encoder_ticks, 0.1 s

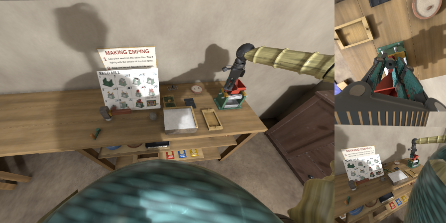R joints 110 46 64 88 104 80 -34, 830 -322 181, -1 -1 -100, 95 -32 -1, 24. Torso joints 631. Camera 125 11 675, 64 10 -77, 15 -99 0
3297,2575,2773,3047,3233,2962,1658,24,631

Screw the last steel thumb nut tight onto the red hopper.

3308,2569,2749,3046,3247,2941,1956,0,631
